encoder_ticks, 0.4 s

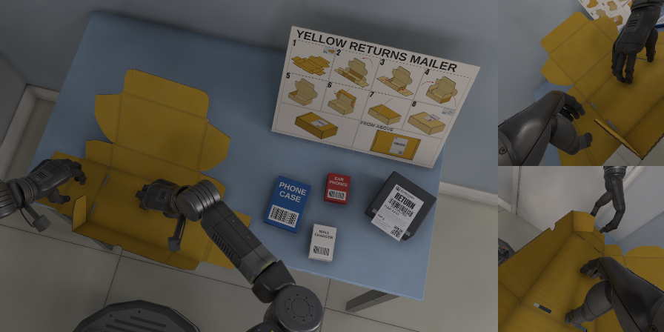R joints 64 37 -78 93 87 -53 -36, 451 -59 797, 1 0 -100, 12 99 0, 84, tips 14 0 125, 21 97 126, 4 100 125, -13 99 122, -28 99 105. L joints 39 52 -51 122 38 -63 42, 442 159 842, 5 -12 -99, -94 34 -9, 36, tips 16 -21 124, 21 -73 125, 4 -73 125, -12 -73 122, -28 -75 110. Torso joints 276. Base. Camera 189 -330 2082, 31 7 -95, 24 -97 1
2775,2465,1158,3112,3037,1445,1641,84,14,0,125,21,97,126,4,100,125,-13,99,122,-28,99,105,2492,2638,1466,3437,2477,1334,2526,36,16,-21,124,21,-73,125,4,-73,125,-12,-73,122,-28,-75,110,276,0,0,2048

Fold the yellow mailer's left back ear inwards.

2767,2466,1155,3106,3038,1447,1632,83,15,0,125,21,97,126,4,102,125,-13,99,122,-28,99,105,2549,2638,1460,3253,2597,1420,2424,36,15,-21,124,21,-73,126,4,-72,125,-12,-73,122,-27,-75,110,274,0,0,2048
